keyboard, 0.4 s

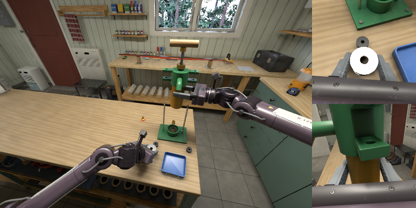R 100 282 473, -93 5 37, 37 0 93, 58. L -25 558 347, 40 71 58, 82 0 -57, 50. Base. Camera 589, 0 60 80, 100 0 0

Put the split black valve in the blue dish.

R> x10 L> z12
